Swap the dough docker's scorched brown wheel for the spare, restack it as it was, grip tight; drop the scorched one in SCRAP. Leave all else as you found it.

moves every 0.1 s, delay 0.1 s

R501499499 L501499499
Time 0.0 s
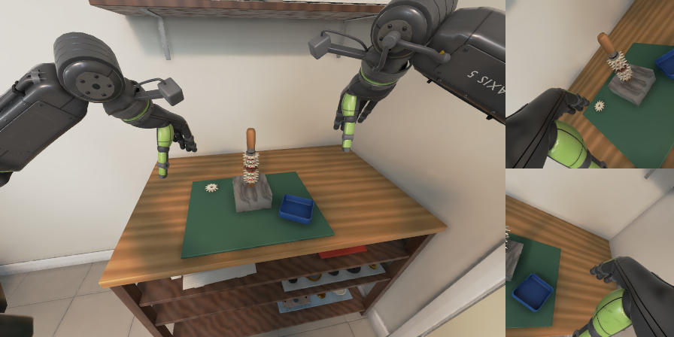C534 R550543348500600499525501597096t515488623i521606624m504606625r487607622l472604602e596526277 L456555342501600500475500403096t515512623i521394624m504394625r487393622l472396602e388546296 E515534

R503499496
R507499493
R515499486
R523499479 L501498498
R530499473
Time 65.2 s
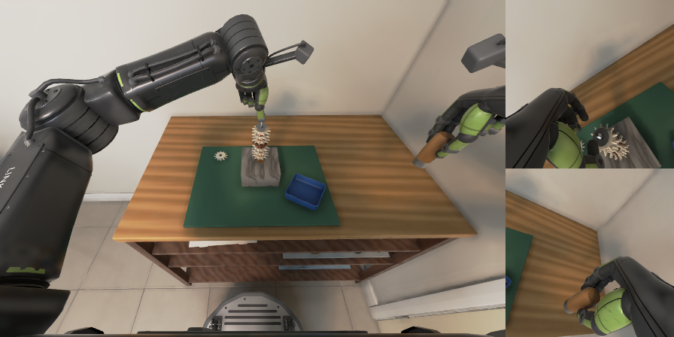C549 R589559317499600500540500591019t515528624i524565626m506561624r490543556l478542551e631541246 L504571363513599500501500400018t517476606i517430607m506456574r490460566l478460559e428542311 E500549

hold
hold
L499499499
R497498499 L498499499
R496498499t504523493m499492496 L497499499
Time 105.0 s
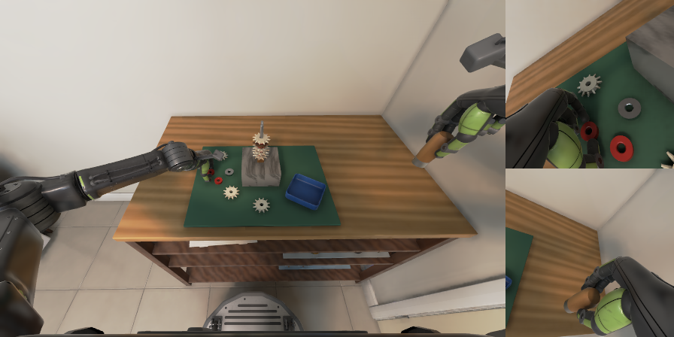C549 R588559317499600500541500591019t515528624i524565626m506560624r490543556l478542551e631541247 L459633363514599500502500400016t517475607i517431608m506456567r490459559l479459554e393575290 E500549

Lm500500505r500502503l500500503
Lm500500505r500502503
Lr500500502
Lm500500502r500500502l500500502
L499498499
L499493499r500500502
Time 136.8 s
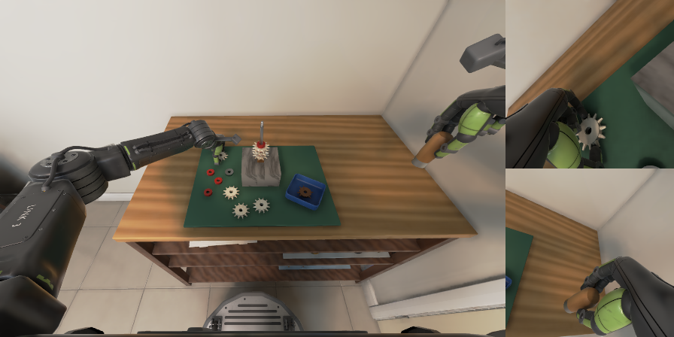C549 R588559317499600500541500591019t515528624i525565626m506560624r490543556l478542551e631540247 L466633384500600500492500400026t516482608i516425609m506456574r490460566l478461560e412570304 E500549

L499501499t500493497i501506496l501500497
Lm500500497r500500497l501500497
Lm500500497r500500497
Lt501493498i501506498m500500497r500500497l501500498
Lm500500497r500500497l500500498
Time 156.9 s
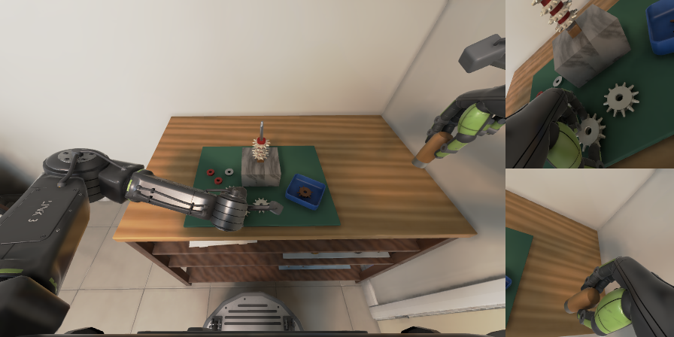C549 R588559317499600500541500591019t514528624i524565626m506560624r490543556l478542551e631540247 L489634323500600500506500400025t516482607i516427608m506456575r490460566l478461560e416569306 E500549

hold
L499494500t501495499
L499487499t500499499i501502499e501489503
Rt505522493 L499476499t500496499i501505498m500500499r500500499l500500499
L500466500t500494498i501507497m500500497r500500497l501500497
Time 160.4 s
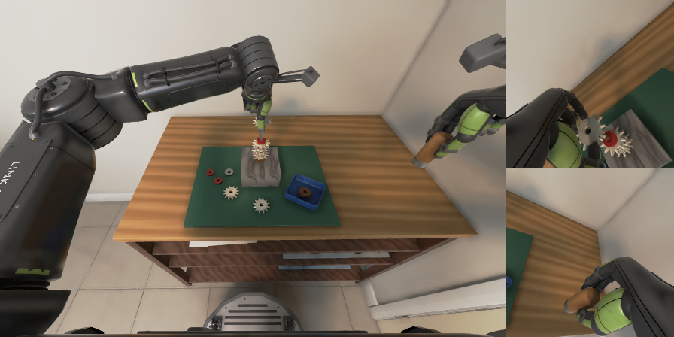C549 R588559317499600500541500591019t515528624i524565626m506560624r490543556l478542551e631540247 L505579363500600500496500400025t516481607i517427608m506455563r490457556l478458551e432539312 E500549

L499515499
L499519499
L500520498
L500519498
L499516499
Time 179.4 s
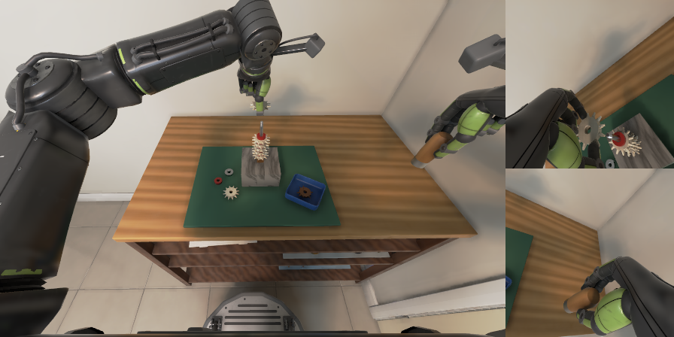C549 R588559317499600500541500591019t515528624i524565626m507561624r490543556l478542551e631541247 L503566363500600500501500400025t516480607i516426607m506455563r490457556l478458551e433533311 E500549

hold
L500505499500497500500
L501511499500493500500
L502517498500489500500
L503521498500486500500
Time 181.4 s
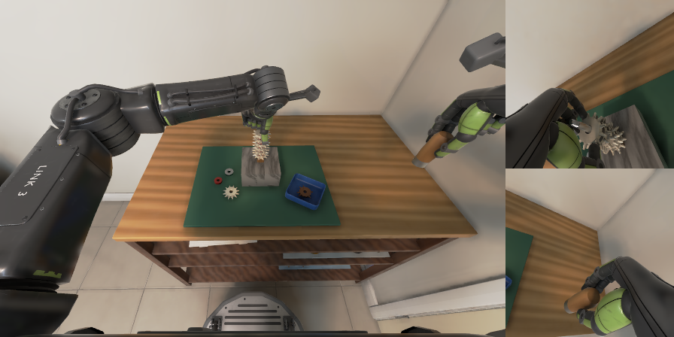C549 R588559317499600500541500591019t515528624i523565626m506560624r490543556l478542551e631540247 L505589363500600501521501402027t516482609i516423609m506456569r490459561l479460554e437544313 E500549

Lt499502501i499497501m500500506r500500502l500500502
Li500499500m500500503r500500502
Lt500499500i500501500
L499498499l500500501
L499493499m500500499
L499486499
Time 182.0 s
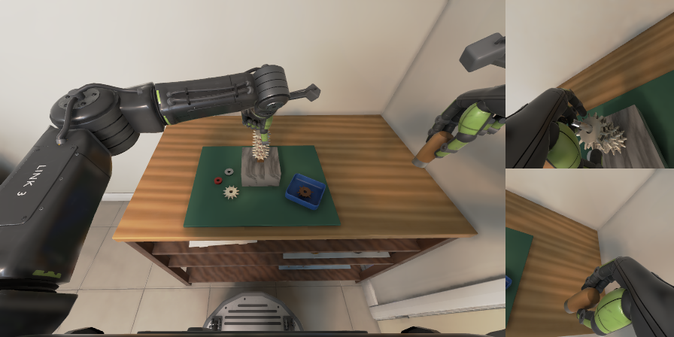C549 R588559317499600500541500591019t515528624i523565626m506560624r490543556l478542551e631540247 L505588363500600500521500402035t515487611i515419611m506456577r490460566l478460559e437543313 E500549

L499476499
L498469499t501495496i501506496m500500499
L496465499t502489496i502512496m500500499
L491467497t502490497e496480496
Rt502522493 L478476494t500498499i500502499m500500499e484486496
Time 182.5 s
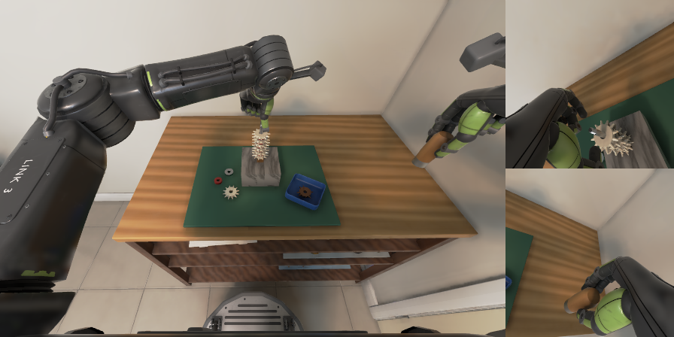C549 R588559317499600500541500591019t515528624i523565626m506560624r490543556l478542551e631540247 L504575363500600500521500402026t516482608i516425608m506456575r490460566l478460559e437537312 E500549

L465488491t500500499i500502500e470496495
L455499489499500500500t500500499e460504493
L452507488t500498500e454506489
L455520488500502498500t500499500
L462533490500504497500t500497500i500504499m500500498r500500498l501500499
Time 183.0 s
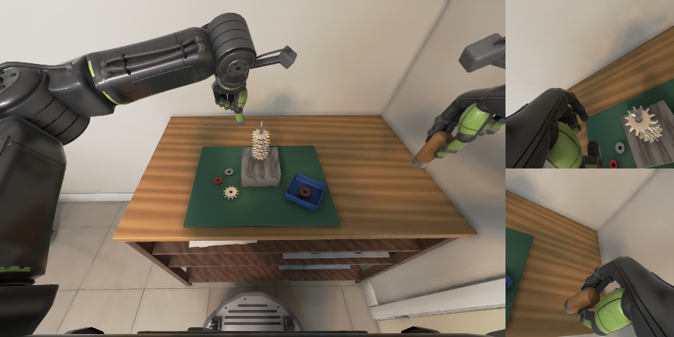C549 R588559317499600500541500591019t514528624i523565626m505560624r490543556l478542551e631540247 L486571358500600500521500402019t517477606i517431608m506456574r490460566l478460559e419535308 E500549

L471542492500506496500t500499500i500501500m500501500r500500499l501501501
L478547494500507495500t500499500i500499500m500500501r500500501
L481550494500507495500r500500501l500500501
L483550495501507495500e476528483
L485550495501507495500e478526482
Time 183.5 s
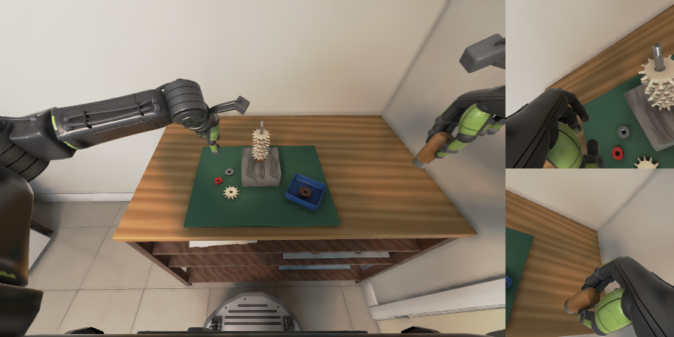C549 R588559317499600500541500591019t514528624i523565626m505560624r490543556l478542551e631541247 L471594354508600500510499401016t517475606i517431608m506456574r490460566l479461560e399551300 E500549

L487550495500507495500e483523484
L491547497500504497500
L495541498
L498530499
L499518499
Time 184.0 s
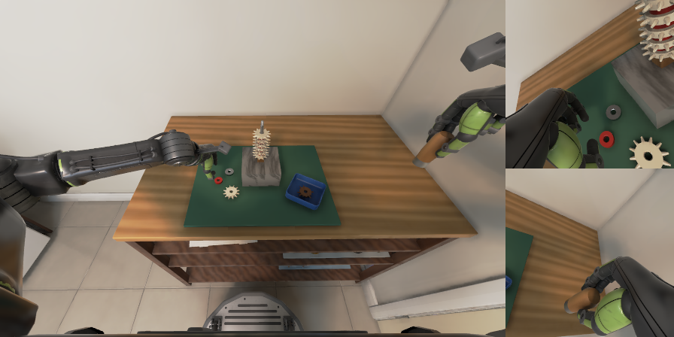C549 R589559317499600500541500591019t514528624i523565626m505560624r490543556l478542551e632541247 L466620353514599500501500400016t517475606i517431608m506456575r490460566l479461560e392563293 E500549

L499507499
hold
hold
L502504499
L504509499
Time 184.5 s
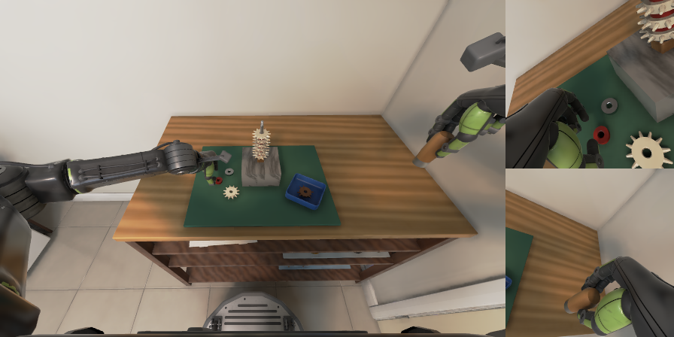C549 R588559317499600500541500591019t514528624i523565626m505560624r490543556l478542551e631541247 L466625353514599500501500400016t517475606i517431608m506456575r490460566l479461560e392566292 E500549

L504512498
L504513498
Rt504521493i498483494m500494497 L502512499
L500508499
L499504499
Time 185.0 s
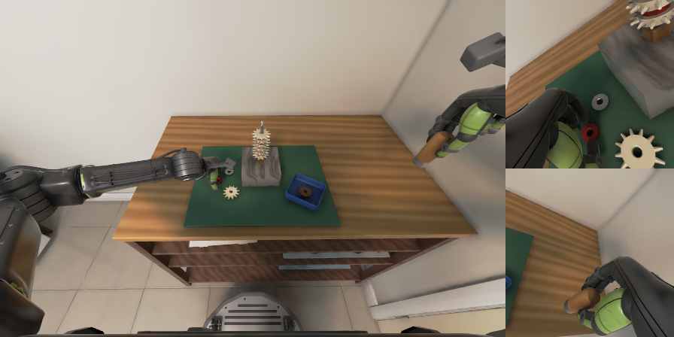C549 R588559317499600500541500591019t514528624i523565626m505560624r490543556l478542551e631541247 L468632353514599500501500400016t517475606i517431608m506456575r490460566l479461560e394570293 E500549

hold
hold
Lt501495500i501505500
hold
Li500505500
Lt500501499i500501499
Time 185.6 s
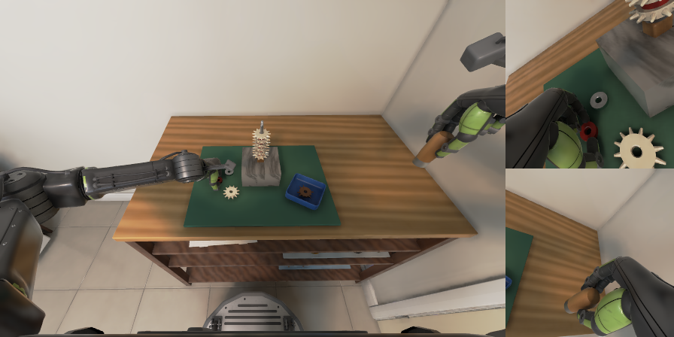C549 R588559317499600500541500591019t514528624i524565626m505560624r490543556l478542551e631541247 L468633353514599500501500400012t517472606i518434608m506456575r490460566l479461560e394571293 E500549

Lt500498498i500503498m500500498r500500498l500500498
Lt500496498i501505497m500500497r500500497
Lt500495498i501505498m500500497r500500497l501500497
Lt500494498i501507498m500500497r500500497
Lt500496499i501505499m500500497r500500497l501499498
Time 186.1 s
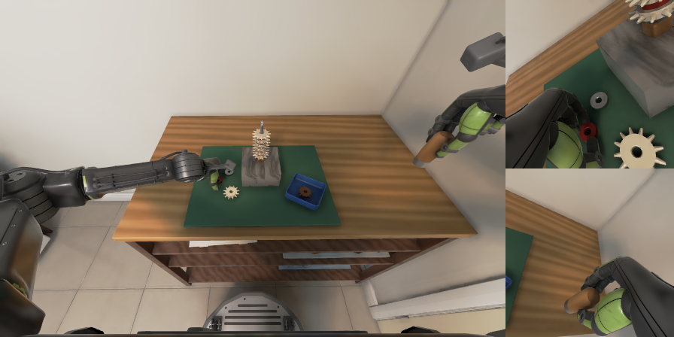C549 R588559317499600500541500591019t514528624i524565626m505560624r490543556l478542551e631541247 L468633353514599500501500400012t517472606i518434607m506456572r490460563l479461557e394570293 E500549

Lt500498499i501503499m500500497r500500497l500500498
Lm500500497l500500498
L499499499i500503499m500500497r500499498l500499498
L499494499
L499486499
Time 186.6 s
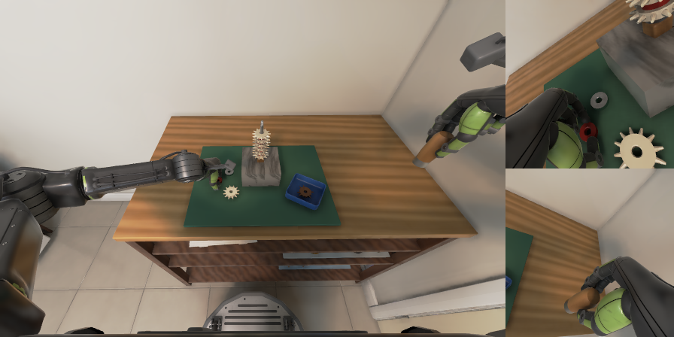C549 R588559317499600500541500591019t514528624i524565626m505560624r490543556l478542551e631541247 L468633353514599500501500400012t518472606i518434608m506456567r490460560l479460554e394570293 E500549

L499473499e497484502
L500462500e496480502
L502452500e497476503
L503447501e500473505
L506444502
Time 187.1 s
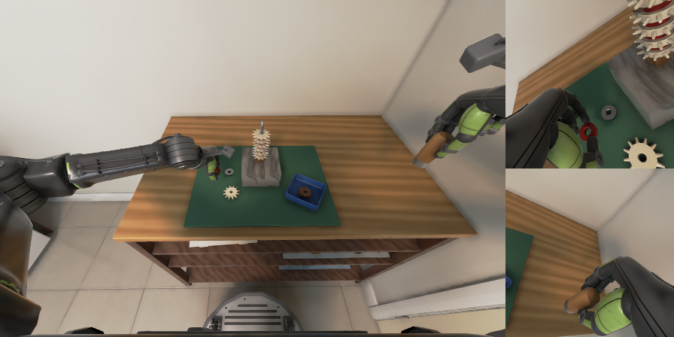C549 R588559317499600500541500591019t514528624i524565626m505560624r490543556l478542551e631541247 L468617353514599500502500400012t518472606i517434608m506456566r490459559l479459553e393562294 E500549

L509444502
L510444502
L511445503
L517448505e519471512
L525452507
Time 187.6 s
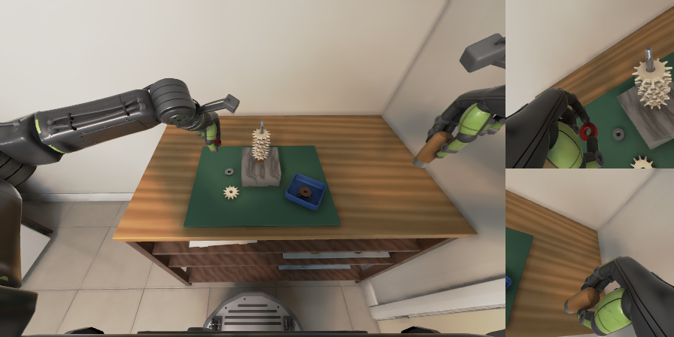C549 R588559317499600500541500591019t514528624i524565626m505560624r490543556l478542551e631541247 L473587354514599500501500400012t518472606i517434608m506456566r490459559l479459553e397549298 E500549

L535461510
L543472512
L545485512
L542493511501500500500
L530498508i501504498m500500501r499499500
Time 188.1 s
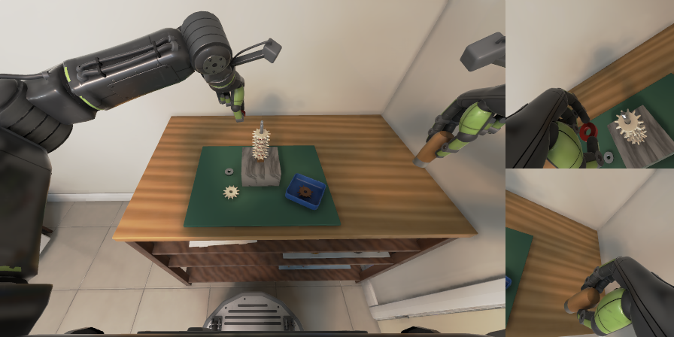C549 R588559317499600500541500591019t514528624i524565626m505560624r490543556l478542551e631540247 L493569360514599499501499400012t518472606i517434608m506456566r490459559l479459553e417538308 E500549

L518499504t499499500
L507499501
hold
hold
Lt500497499
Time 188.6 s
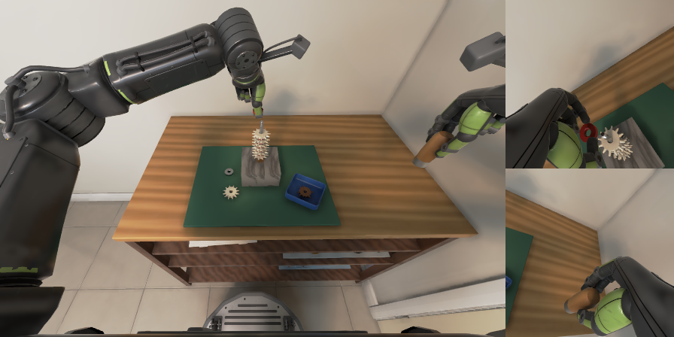C549 R588559317499600500541500591019t514528624i524565626m505560624r490543556l478542551e631540247 L503568363514599500501500400011t517472607i518436607m506456567r490459559l479459553e426537310 E500549

L500500499
L502504500
L504509500e503501501
L505512500
L505512499
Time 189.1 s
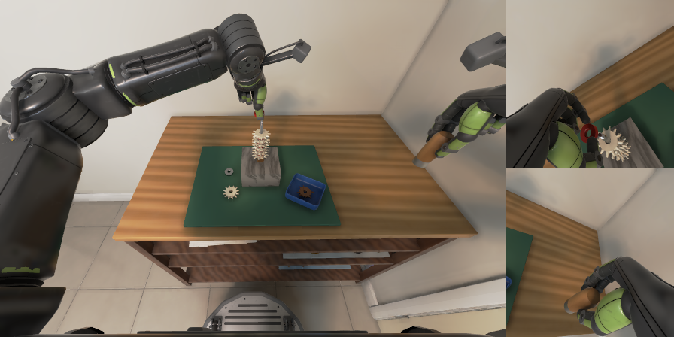C549 R588559317499600500541500591019t514528624i524565626m505560624r490543556l478542551e631540247 L504571363514599500501500400011t517472607i518436607m506456567r490459559l479459553e427538311 E500549

L503513499
L501510499
L499509498
L499510498
L499513499
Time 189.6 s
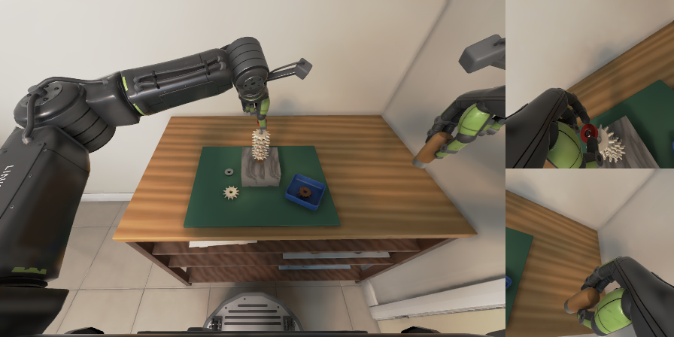C549 R588559317499600500541500591019t514528624i524565626m505560624r490543556l478542551e631541247 L506578363514599500501500400011t517472607i518436607m506456567r490459559l479459553e428541311 E500549

L498516499
L498516499
L499512499i500502500
L499506499t500499500i500501500
Lt500501500i500499500
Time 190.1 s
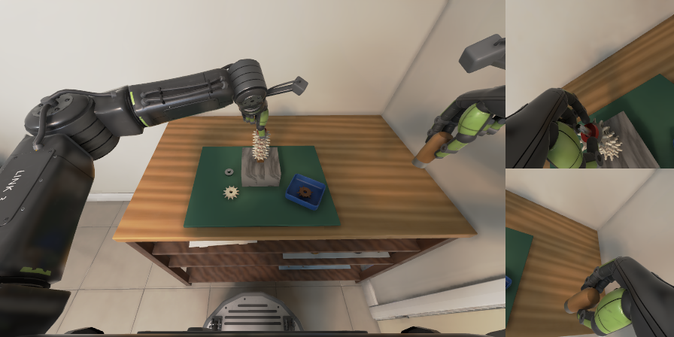C549 R588559317499600500541500591019t514528624i524565626m505560624r490543556l478542551e631541247 L506586363514599500501500400011t517472607i518435607m506456567r490459559l479459553e427546312 E500549

Lt500504501i500497500
Lt500504500i500496500
hold
hold
hold
